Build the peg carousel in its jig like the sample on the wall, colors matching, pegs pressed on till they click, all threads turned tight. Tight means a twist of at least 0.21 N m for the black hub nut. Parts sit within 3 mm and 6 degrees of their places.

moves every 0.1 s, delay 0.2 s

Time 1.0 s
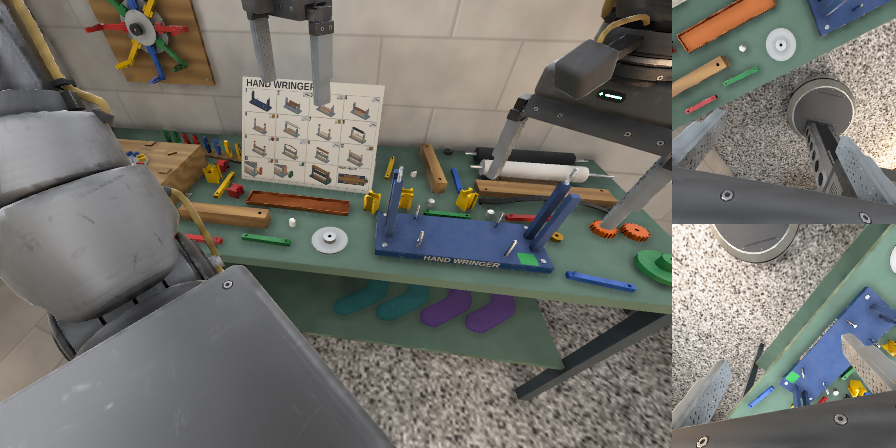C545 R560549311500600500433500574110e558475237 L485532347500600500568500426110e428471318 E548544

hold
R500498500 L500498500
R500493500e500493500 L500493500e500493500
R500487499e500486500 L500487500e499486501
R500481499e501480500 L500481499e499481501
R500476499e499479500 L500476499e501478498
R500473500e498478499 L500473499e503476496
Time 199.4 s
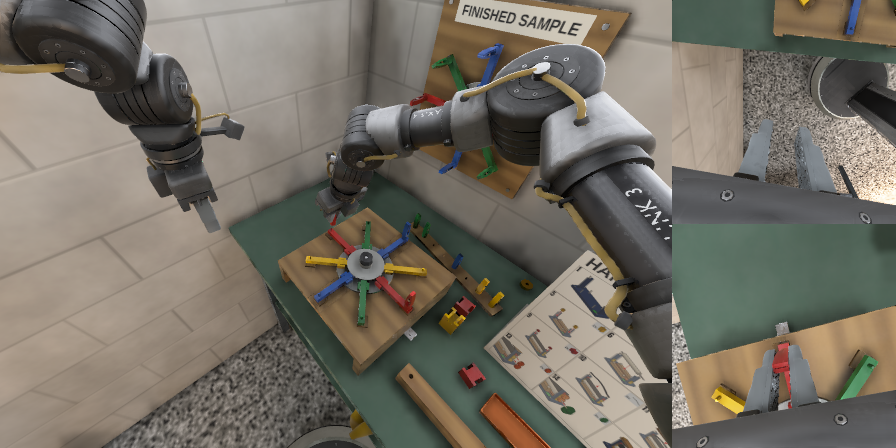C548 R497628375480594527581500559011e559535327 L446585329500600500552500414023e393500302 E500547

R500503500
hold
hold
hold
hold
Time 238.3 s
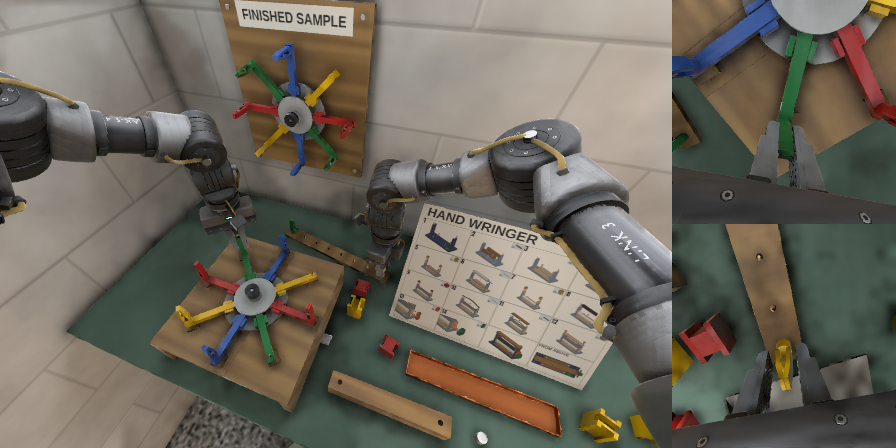C547 R531658354507600496551500586024e569556330 L439635356503600492408500460011e400536323 E500547

L500501500
L500500500
R500500500500501500476 L500500499500500500513
hold
R500500500500500500500
L500500500
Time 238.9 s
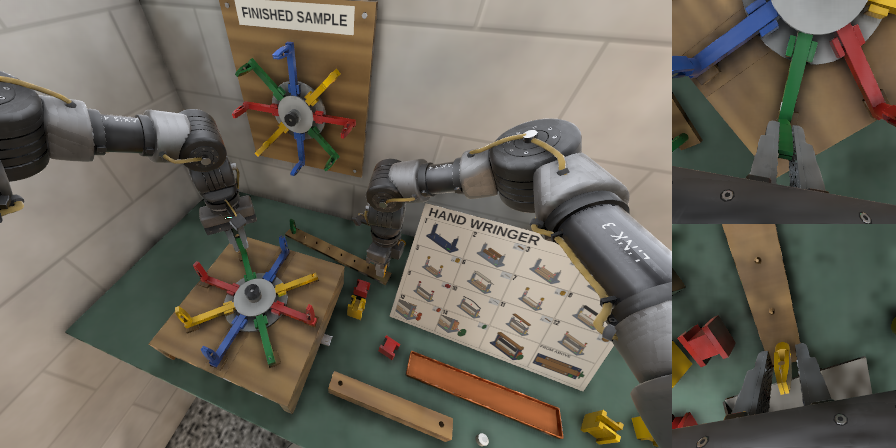C548 R532658354507600495552500585024e569555329 L440635355503600492408500460012e400536321 E500547

hold
hold
R501500500 L500499500
R501494500 L500494500
R500485499 L501486500
R496470498500502500500 L501474500
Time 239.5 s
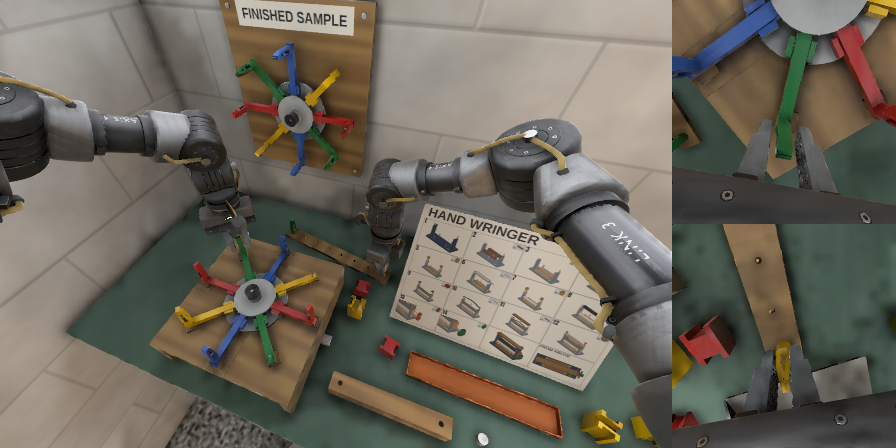C548 R532658354507600495552500586013e570555329 L440635355503600492408500460024e400535321 E500547

R491458496500504500500 L501468500
R479451492500508500500 L501474501500496500500
R466451488500513499500e479466498 L504484504500490500500
R454460484499518499500e466470497 L508494512499478500500
R447471482499521500500e459476495 L513499519499468499500
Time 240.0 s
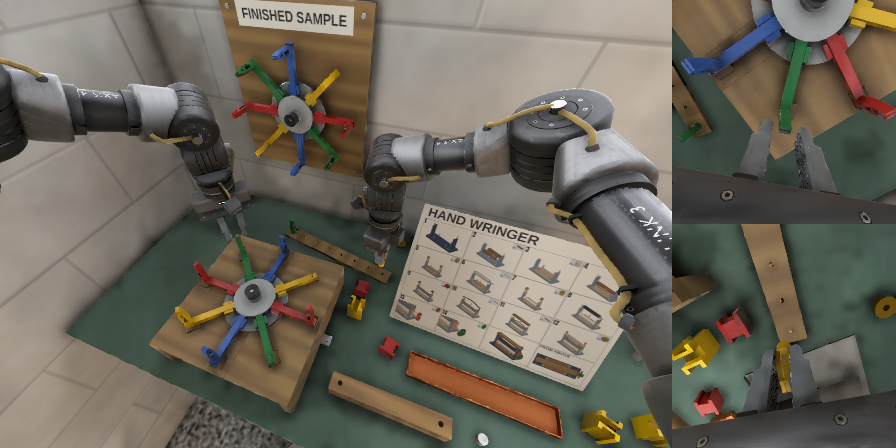C548 R527641352507600496557500582013e570544329 L440623356504600492409500458024e399529320 E500547

R443484481499522500500e455487494 L517501523498459497500
R444494481500522500500e455499494 L520501525497454495500
R449499482500521500500 L522502526497451493500
R458501485500517501500 L522506527498451492500
R471503490500512501500 L521515528499451493500
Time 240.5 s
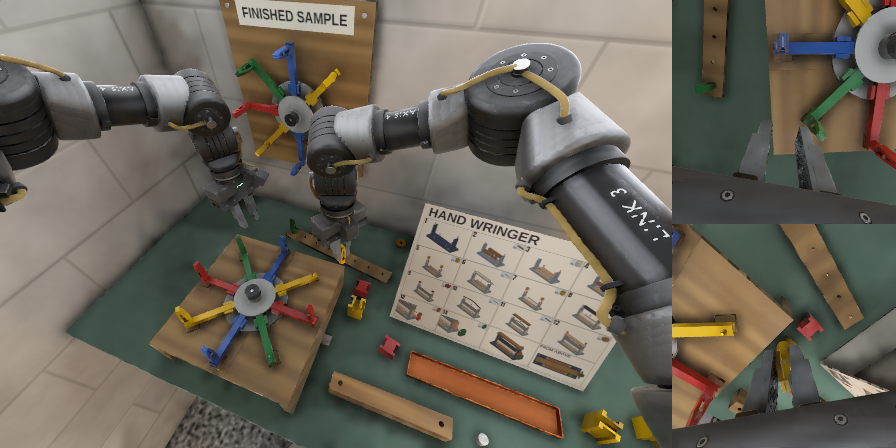C548 R497627341505600492585499552013e544535325 L449621367514599494458500409024e405536323 E500547

R484505494500507500500 L520524529500451495500
R494507497 L520531529501451497500e516530507
R499507500 L519534529501451499500e523529507
R501506501 L517534526501456500500
R501505499 L514532522500461500500
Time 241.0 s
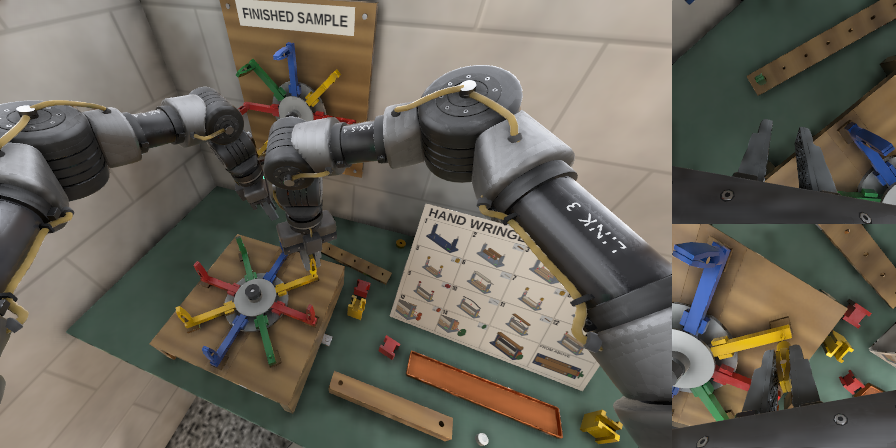C548 R486631337504600491592500538013e537539324 L459632381522597509539499408024e410550326 E500547

L510521517501472500500
L505514509501483501500
L502506504501492501500
hold
hold
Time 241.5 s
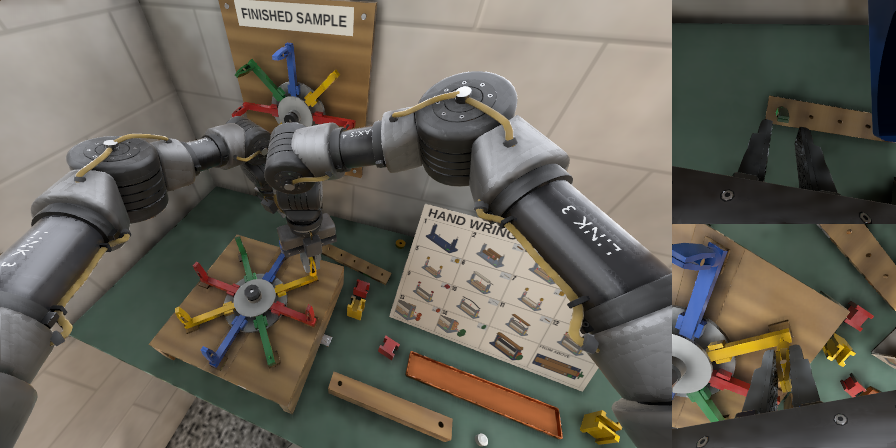C548 R486632338504600492592500538013e537540324 L465645391513597520586500448024e424561328 E500547

hold
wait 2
R501499499
R501499498
R501499498
hold
